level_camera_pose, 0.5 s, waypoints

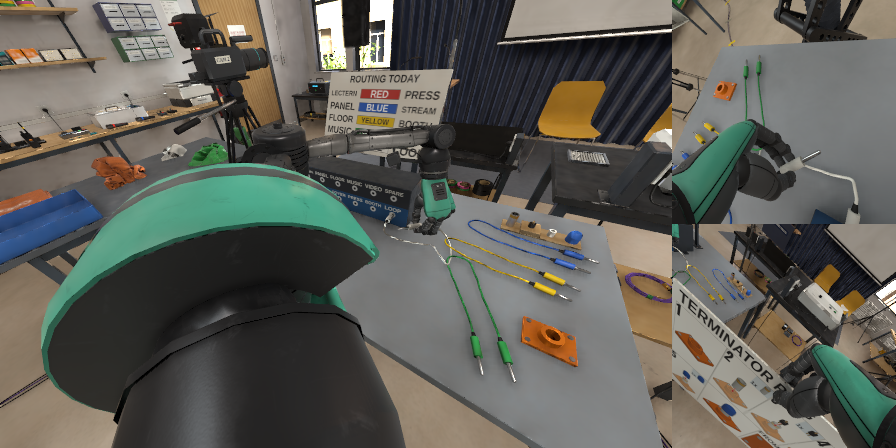R 624 108 -200, -6 100 -2, 41 4 91, 0, tips 16 40 125, 21 53 126, 6 51 123, -12 48 121, -27 48 108. L 185 398 462, -14 94 33, -23 -35 91, 9, tips 15 -34 124, 24 -58 125, 6 -59 125, -10 -42 56, -22 -42 51. Base. Head 69 37. Camera 480, -5 63 77, 100 9 0
R656527200494600498541504591000t500500500i500500500m500500500r500500500l500500500 L546600366486594533477465591009t500500500i500500500m500500500r500500500l500500500 B500500500 E500500

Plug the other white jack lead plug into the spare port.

R656527200494600497541505591000t500533483i498476488m499491494r500496498l500501501 L544595362466592518424462552000t503479493i498511496m500509496r500499500
